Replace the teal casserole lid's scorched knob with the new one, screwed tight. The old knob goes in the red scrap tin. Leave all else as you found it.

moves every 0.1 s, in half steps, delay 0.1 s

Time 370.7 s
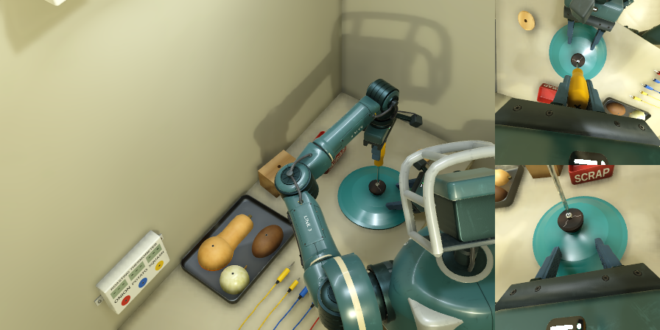C552 R562881510434566537548500588064e657861447 L551839515500600500444500417027e496799464

L503500503500616500500
L501500501501616499500
L501500501501616499500
L501502501500614500500
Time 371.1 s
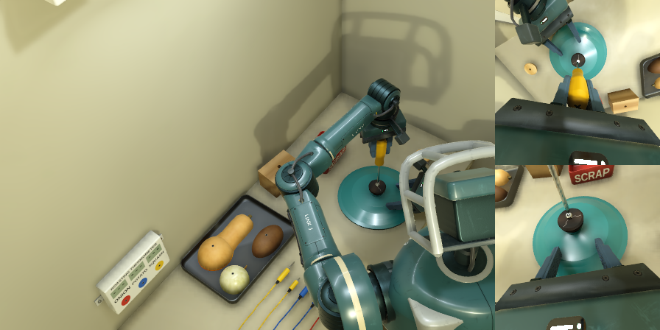C552 R562881510434566537548500588064e657861447 L551839515500600500401500487027e497797465

L503502500500614500500
L504500499500616500500
L501500499500616500500
L501500499500614500500
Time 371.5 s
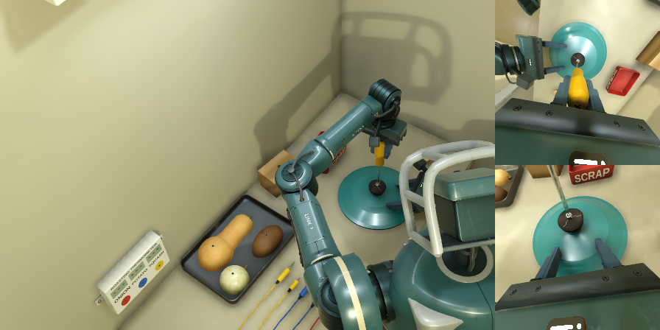C552 R562881510434566537548500588064e657861447 L552839515500600500424500565027e496796465

L500502500500614500500
L500500500500616500500
L499500499500616500500
L500500497500616500500
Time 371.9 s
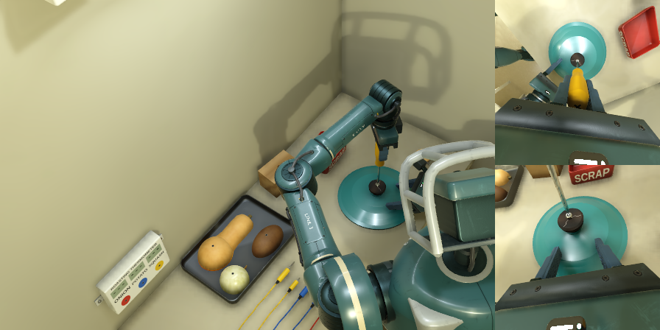C552 R562881510434566537548500588064e657861447 L552839514500600501497499600027e496795464

L499502499500614500500
L500500500499614501500
L499500501499610501500
L496500501499586499500e499508501
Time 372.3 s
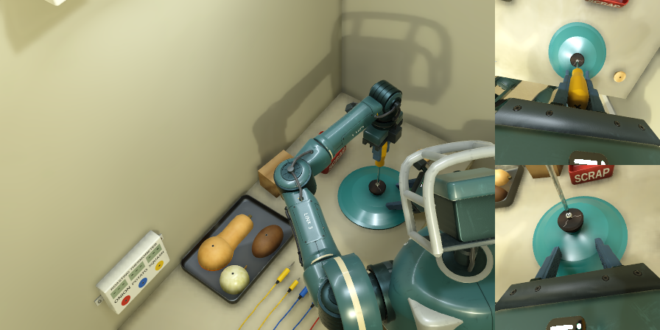C552 R562881510434566537548500588064e657861447 L552839514500600500572500570027e496795464

L496502501499556499500
L497502500500528500500
hold
hold
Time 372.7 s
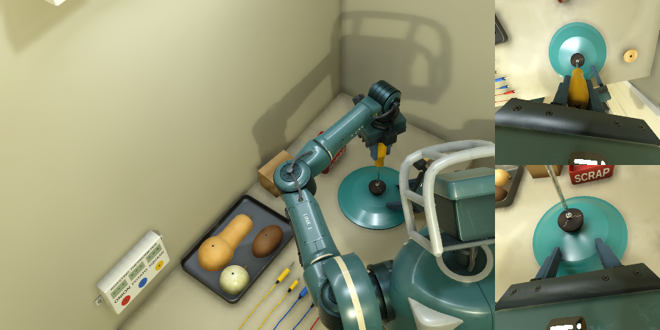C552 R562881510434566537548500588064e657860447 L551839514500600500592500540027e495796464

hold
L500510503
L500518503500492500500
L501516501500456500500
L503508503500416500500
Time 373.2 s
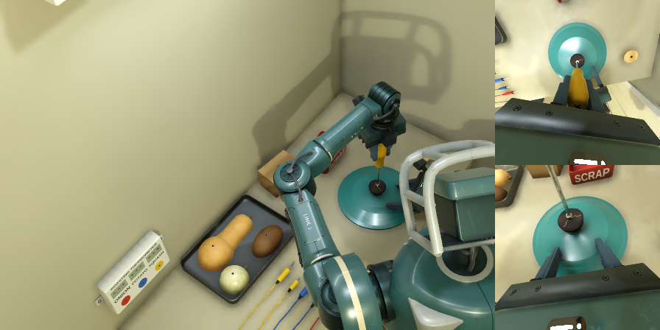C552 R562881510434566537548500588064e657860447 L551841514500600500591500542027e495796464

L501508504500396500500
L501508504500390500500
L501508504500390500500
L501508504500388500500
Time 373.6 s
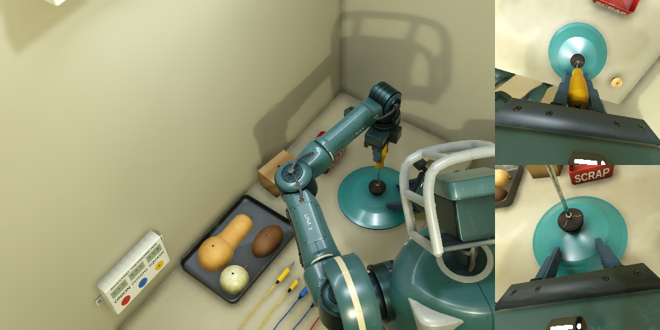C552 R562881510434566537548499588064e657860447 L552841514500600500545500589027e496797464

L500508503501390499500
L500508503501390499500
L501508504500390500500
L501508504500388500500
